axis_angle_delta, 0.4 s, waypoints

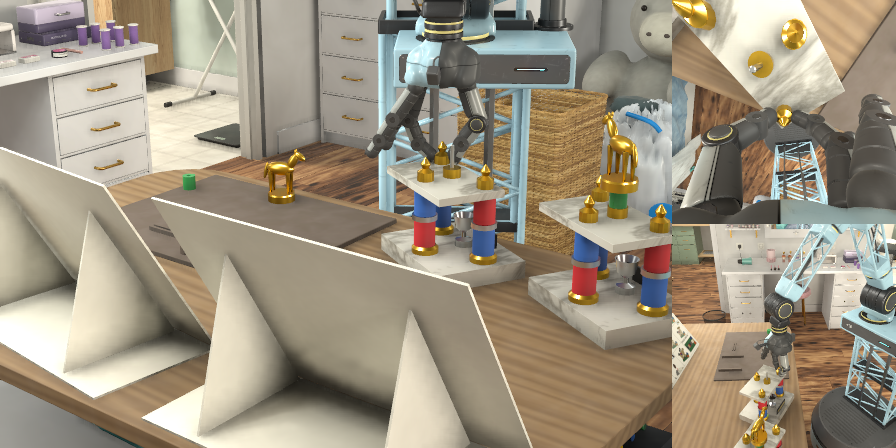R 629 -17 168, 0 1 -100, -20 -98 -1, 16, tips 0 -21 176, 30 107 171, 0 19 177, -30 101 174. Camera 2351 1 659, -94 -10 -34, -10 99 -2

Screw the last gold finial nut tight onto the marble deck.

position: 0.0 0.0 0.0; rotation: 0.00 0.00 -1.00 45.5; gripper: 0.3; thumb: 0.0 1.4 -0.5; index: 0.0 -0.5 0.2; middle: 0.0 -2.0 -0.8; ring: 0.0 -0.4 0.2
